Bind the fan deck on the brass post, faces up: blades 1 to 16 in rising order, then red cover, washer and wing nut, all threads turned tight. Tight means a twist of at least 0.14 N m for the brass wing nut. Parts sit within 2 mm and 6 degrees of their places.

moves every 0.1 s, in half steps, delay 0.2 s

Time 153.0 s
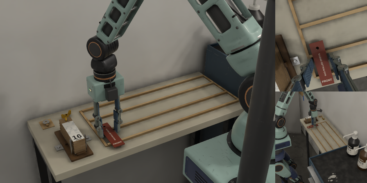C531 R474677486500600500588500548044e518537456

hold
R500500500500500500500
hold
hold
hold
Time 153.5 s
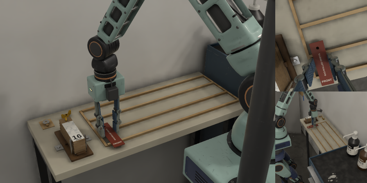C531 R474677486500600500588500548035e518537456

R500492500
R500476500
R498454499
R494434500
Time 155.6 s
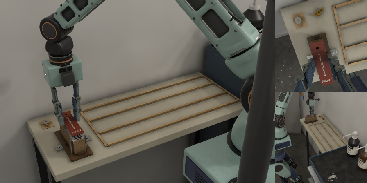C531 R446660478500600500588500548035e511539448

R499510502
R500510500
R500512500
R500512500
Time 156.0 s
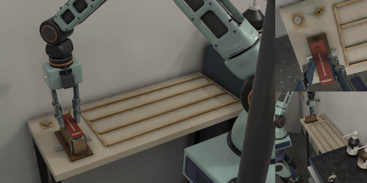C531 R446663478500600500588500548035e510540449

R500512500
hold
R500500500
hold
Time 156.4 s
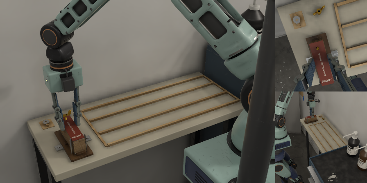C531 R446664478500600500588500548035e509541449

hold
hold
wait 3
R501498498500498500500
hold
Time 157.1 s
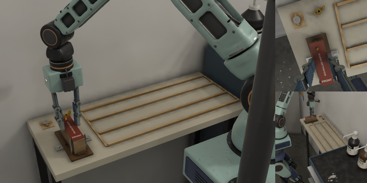C531 R446664478500600500588500548035e509541449

R500502500
R500506500
hold
R500502500
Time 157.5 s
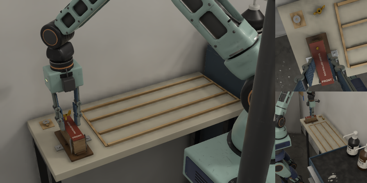C531 R446665478500600500587500549035e509541449

hold
hold
R500502500500500500510
R500502500500500500509
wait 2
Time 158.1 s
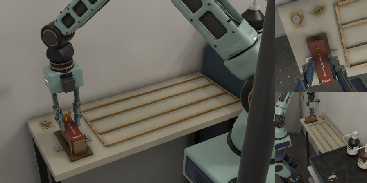C531 R446665478500600500587500549044e509541449

R500496500
R497478503
R488464511
R466468534
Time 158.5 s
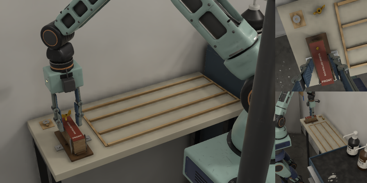C531 R445662478500600500587500549044e510541449

R440484554
R428502568
R427516569
R437540557502502501500
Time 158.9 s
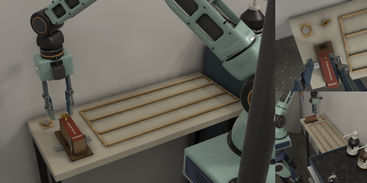C531 R434659488500600499587500549044e504549454

R452558543
R468556528
R483542517
R492520506
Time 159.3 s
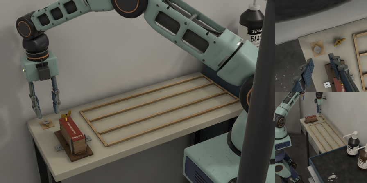C531 R424669498501600499588500548044e495567460

hold
R500500500
hold
R499502502500500500492
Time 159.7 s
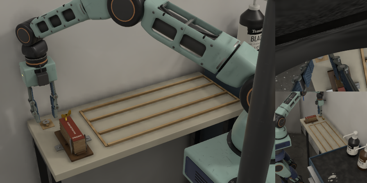C531 R423672499500600500588500548044e495569461

R495510506
R492522509
R493528508
R497522503
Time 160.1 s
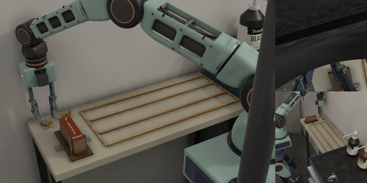C531 R422674500500600500588500548036e494572462

R500512500
hold
hold
hold
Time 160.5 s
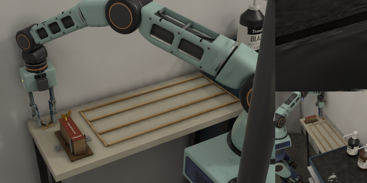C531 R421677500500600500588500548036e493574462

R500500500500500500476
hold
hold
hold
hold
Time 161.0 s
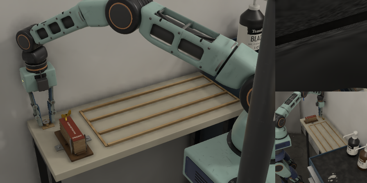C531 R421677500500600500588500548021e493574462

hold
R500496500
R500480500
R500458500
R503434497
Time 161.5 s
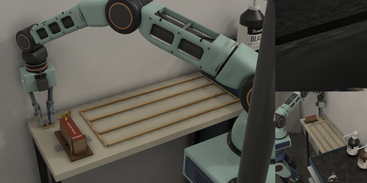C531 R421677500500600500588500548021e493573462

R512422492
R538430475
R561450460
R572476454
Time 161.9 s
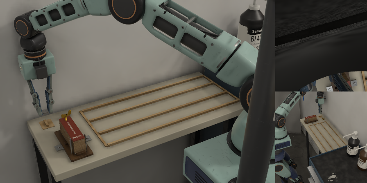C531 R423662499499600500588500548021e498560459

R568496458
R547512470
R526516483
R511512494
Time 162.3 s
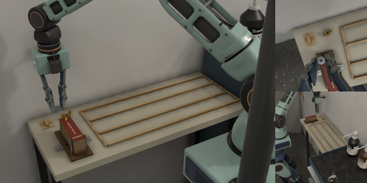C531 R438658490499600501588500548021e507545454

hold
hold
hold
hold
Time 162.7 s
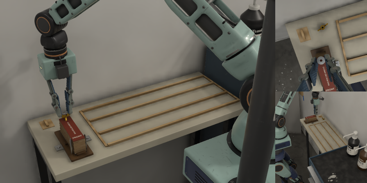C531 R440660488500600500588500548021e507545454

R501502496
R504502490
R505502488
R506502490
R505502491
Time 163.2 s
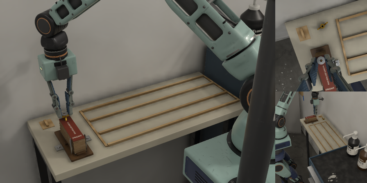C531 R441661487500600500588500548021e508544453

R502502494
R501504496
R501508498
R500510500
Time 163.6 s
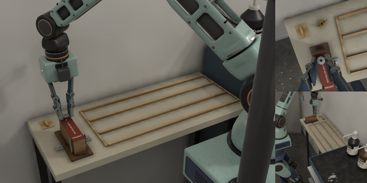C531 R442661485500600500588500548021e508544452

R500512500
R500512500
R500510500
hold
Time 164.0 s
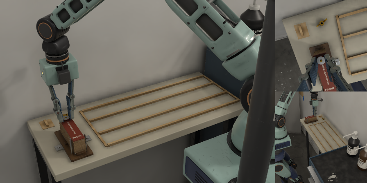C531 R442664485500600500588500548021e507545453

hold
R500502500500500500527
hold
hold
hold
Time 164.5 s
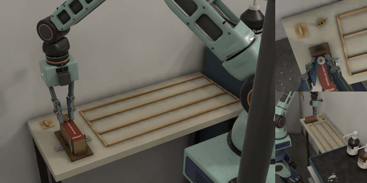C531 R442664485500600500588500548024e507545453

hold
hold
R499494502500496500500
R498478506502490501500
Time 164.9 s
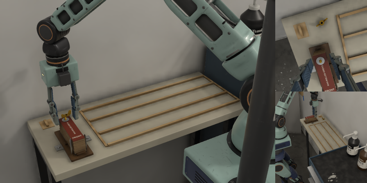C531 R442664485500600500588500548048e507545453

R497470521503482503500
R494474550503476503500
R489484577503474503500
R484494592505474504500
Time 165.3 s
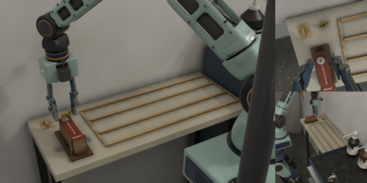C531 R441659490498600502581500558048e509544455

R485512585505474504500
R488538563503476503500
R491556537503482503500
R494552516
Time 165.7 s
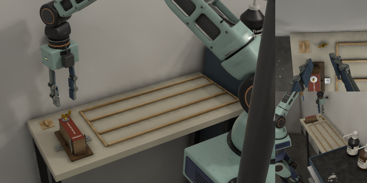C531 R438660507496600504570500572048e507553465

R496534505
hold
hold
hold
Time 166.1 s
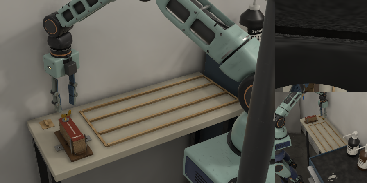C531 R437670510495600504566500575048e506557467

hold
R497514500
R496526499
R497530500
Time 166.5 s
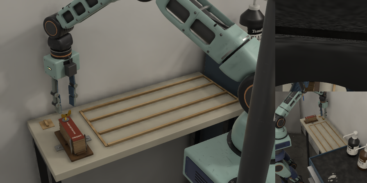C531 R437670510495600505566500575048e505558467

R499524502
R500514500
hold
R500500500
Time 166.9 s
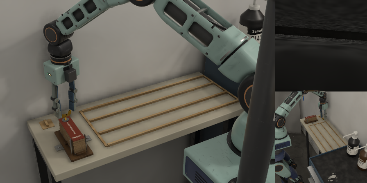C531 R436676510495600504566500575048e504560468

hold
R500500500500500500480
hold
hold
hold
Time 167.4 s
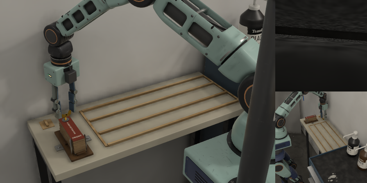C531 R436676510495600505566500575046e504560468

hold
hold
R500498500
R500484500
R500464500
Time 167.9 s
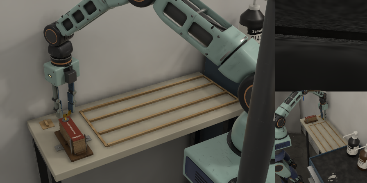C531 R436676510495600505566500575038e504560468

R500438500
R500420497
R503414481
R506420463500496500500
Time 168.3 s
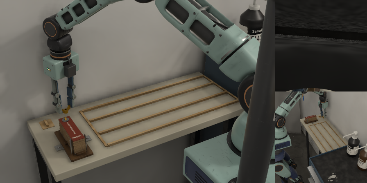C531 R436666510494600505566500575038e507554466

R506450441501476498500
R508480427500452497500
R509496426498434499500
R507500434498424499500
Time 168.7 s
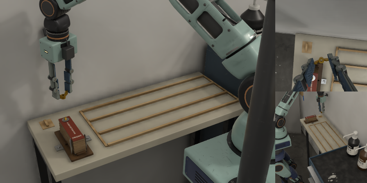C531 R437652501494600505556500583038e512544459

R506502450498422499500
R503508460498422499500
R503510476498424499500
R502512489498426499500
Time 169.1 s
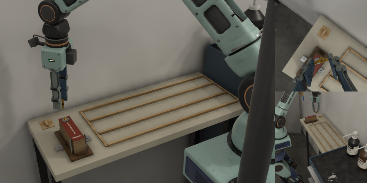C531 R439652487493600501503499600038e516541460

R501510496497448500500
R501508496499474502500
R501504496500490500500
hold
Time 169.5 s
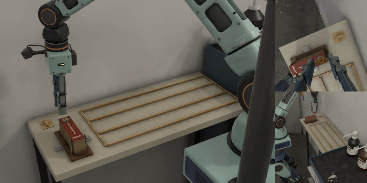C531 R439655485493600497457500590038e517542464

hold
hold
R502502501
R506504502
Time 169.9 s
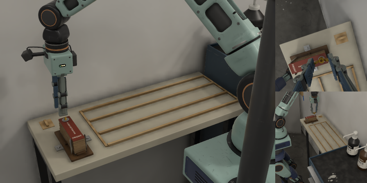C531 R439655484494600497456500590038e517543464

R509506502
R509506502
R506508502
R504510501
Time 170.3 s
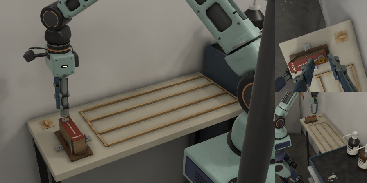C531 R441656485494600497456500590038e518542464

R503510500
R500512500
R500512500
R500512500
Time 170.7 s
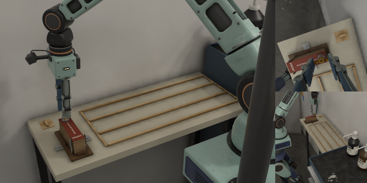C531 R441658485494600497456500590038e517543465

hold
R500506500
hold
hold
R498506499500522500500
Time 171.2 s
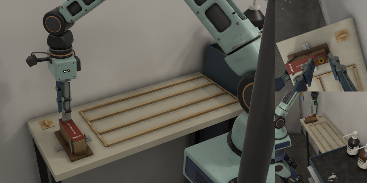C531 R441659485494600497456500590038e517543465

R498506499500544500500
R500506500500552500500
R500506500500552500500
R498506499500552500500
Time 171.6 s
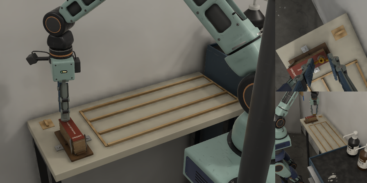C531 R441659485493600499485500599038e516542462

R498506499500554500500
R498506499500554500500
R498506499500550500500
R500506497500532500500
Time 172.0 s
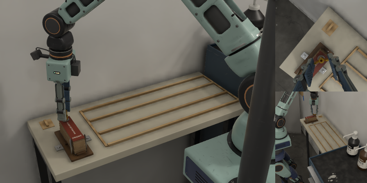C531 R441659485493600501519500598038e514541458

hold
hold
R500500500
hold
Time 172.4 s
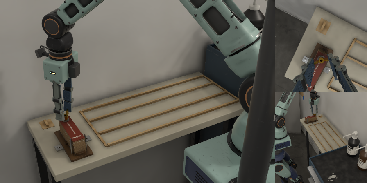C531 R441659485493600502532500595038e513541456

hold
hold
R500500500500500500510
hold
hold
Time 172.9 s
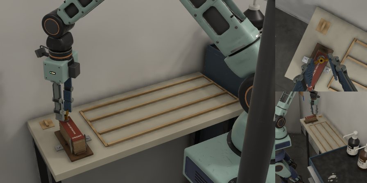C531 R441659485493600502532500595039e514541456

hold
R500500500500498500500
R500502500500482497500
R502506501500462494500
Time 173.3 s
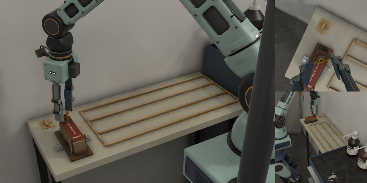C531 R441659485493600502532500595049e514541456

R503504503500434494500
R503502503500410494500
R502500504500398494500
R500500503501396496500
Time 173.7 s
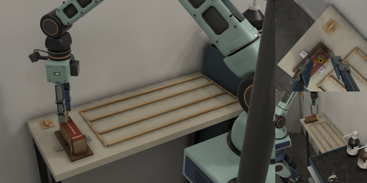C531 R442660485497600500486500599049e514543461

R499500502501398496500
R500500500503396497500
R500502500501394498500
R500500500501396498500
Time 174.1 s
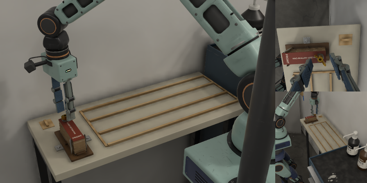C531 R441660486500600500420500560049e516546467

R500500500498398499500
R500500500498398499500
R502500501500396500500
R500500500500396500500
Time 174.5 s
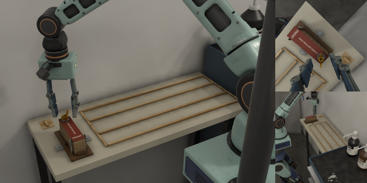C531 R441660486500600500401500486049e518549473

R500500500498398499500
R500502500498398499500
R499502502500414500500
R500500500500436500500
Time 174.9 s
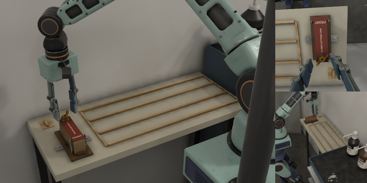C531 R441660486500600500446500416049e521552479

R500500500500462500500
hold
hold
R498500496498500499500
